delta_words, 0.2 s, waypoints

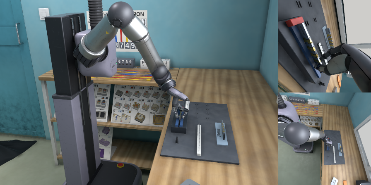R 155 478 947, -10 91 -41, 97 0 -22, 3, tips 17 28 105, 18 50 105, 6 37 63, -8 34 56. Base. Camera 537, -1 37 93, 100 3 0

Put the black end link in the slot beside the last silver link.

R up 3 open 1t500500500i500500500m500500500r501500500 B500500500
